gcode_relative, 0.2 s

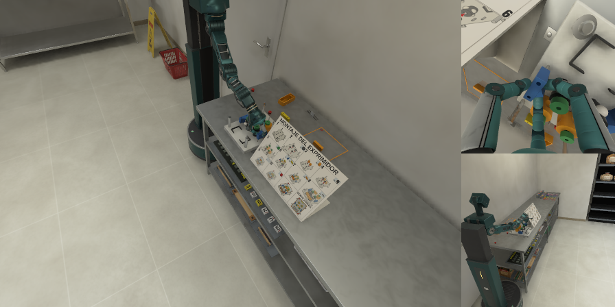R 760 -113 93, 23 26 -94, -97 8 -22, 23, tips 0 -22 152, 16 9 152, -16 9 151. Base. Camera 1376 -753 1005, -50 36 -79, 54 84 3

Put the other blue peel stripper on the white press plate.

G91 G1 X-0.6 Y0.2 Z-1.7 A-0.3 B1.8 C-0.3 S7.7
M100 (index) 1.1 0.0 -0.1
